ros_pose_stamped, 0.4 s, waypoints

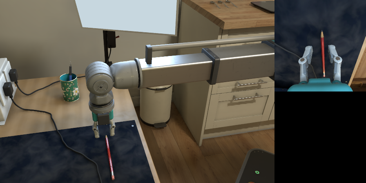R 632 592 804, 4 -5 -100, -71 -70 1, 32. Camera 226 1038 1329, 46 -71 -54, -84 -55 0
pose: {position: {x: 0.6322, y: 0.5922, z: 0.8037}, orientation: {x: 0.922, y: -0.386, z: 0.027, w: 0.017}}
gripper: {position: 0.0322}

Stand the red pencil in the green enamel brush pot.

pose: {position: {x: 0.6183, y: 0.5993, z: 0.8031}, orientation: {x: 0.924, y: -0.382, z: 0.000, w: 0.002}}
